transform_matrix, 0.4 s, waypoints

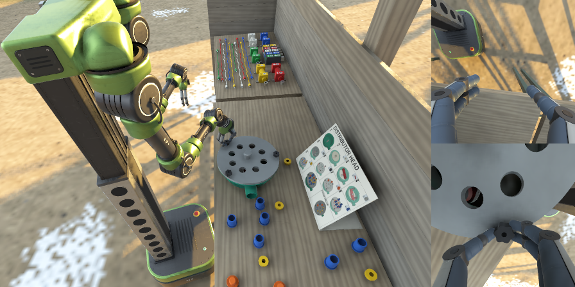R 421 140 940, 0 1 -100, -95 -31 0, 21, tips 0 -19 144, 12 18 145, -12 19 146. L 264 491 1037, 0 0 -100, 22 98 -1, 79, tips 0 49 145, 12 -47 147, -12 -48 147. Base. Camera 178 -750 1888, 14 68 -72, 96 -27 -7
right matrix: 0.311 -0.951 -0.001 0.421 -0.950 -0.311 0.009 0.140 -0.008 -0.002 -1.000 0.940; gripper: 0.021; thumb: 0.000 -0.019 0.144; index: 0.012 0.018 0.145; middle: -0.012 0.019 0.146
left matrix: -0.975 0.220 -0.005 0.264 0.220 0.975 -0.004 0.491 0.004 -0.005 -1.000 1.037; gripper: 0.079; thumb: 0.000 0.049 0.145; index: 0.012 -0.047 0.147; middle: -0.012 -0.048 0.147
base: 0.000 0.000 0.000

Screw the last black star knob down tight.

right matrix: -0.040 -0.999 0.005 0.420 -0.999 0.040 0.006 0.140 -0.006 -0.005 -1.000 0.941; gripper: 0.006; thumb: 0.000 0.015 0.123; index: 0.012 -0.009 0.132; middle: -0.012 -0.011 0.132
left matrix: -0.975 0.220 -0.005 0.264 0.220 0.975 -0.004 0.491 0.003 -0.005 -1.000 1.037; gripper: 0.080; index: 0.012 -0.048 0.147
